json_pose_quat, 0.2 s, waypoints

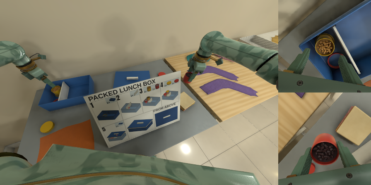R 600 -256 137, 1 0 -100, -100 8 -1, 55. L 457 614 113, 0 0 -100, -37 -93 0, 66. Base. Head 7 54. Camera 143 9 551, 58 7 -81, 12 -99 0
{"right": {"position": [0.600, -0.256, 0.137], "rotation": [0.003, -0.678, 0.735, -0.004], "gripper": 0.055}, "left": {"position": [0.457, 0.614, 0.113], "rotation": [0.001, 0.982, -0.191, 0.002], "gripper": 0.066}, "base": [0.000, 0.000, 0.000], "head": [0.120, 0.950]}

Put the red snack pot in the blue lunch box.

{"right": {"position": [0.600, -0.256, 0.138], "gripper": 0.047}, "base": [0.000, 0.000, 0.002]}
